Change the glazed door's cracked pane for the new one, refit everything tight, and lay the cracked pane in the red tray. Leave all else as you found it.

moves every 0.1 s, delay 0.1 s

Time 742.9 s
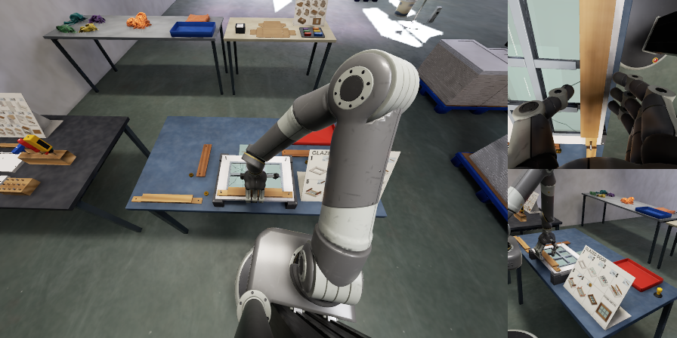C556 R500692348500600499495499400066t500454676i530543678m500543678r470543678e545540319 E511557

hold
hold
R500500500t500505500i500495500m500495500r500495500
R500501500501501500500
Rt500505500i500495500m500495500r500495500
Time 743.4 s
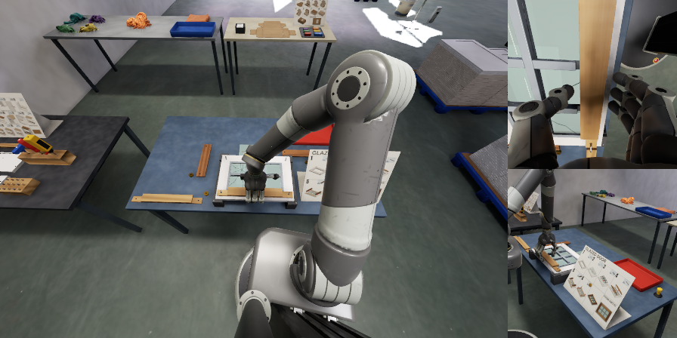C556 R500693348500600500495500400062t500456676i530541678m500542678r470542678e544540319 E511557

R500500500500499500500t500505500i500495500m500494500r500495500
Rt500505500i500495500m500494500r500495500
Rt500505500i500494500m500494500r500495500
Rt500505500i500494500m500494500r500495500
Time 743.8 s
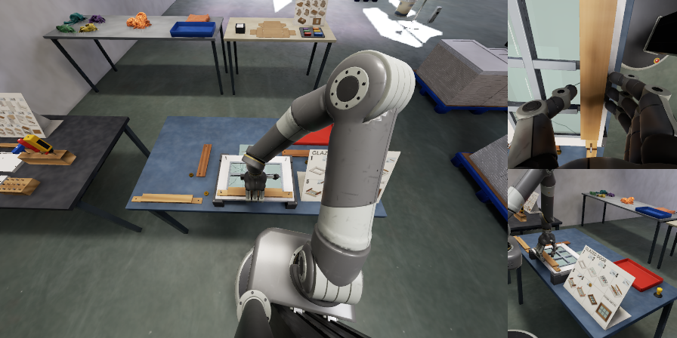C556 R500693348500600500496500400050t500461676i530536678m500535678r470536678e544540319 E511557

Rt500505500i500494500m500494500r500495500
Rt500505500i500494500m500499500r500495500
Rt500501500i500499500r500495500
Rt500506499i500496499m500496499r500497499
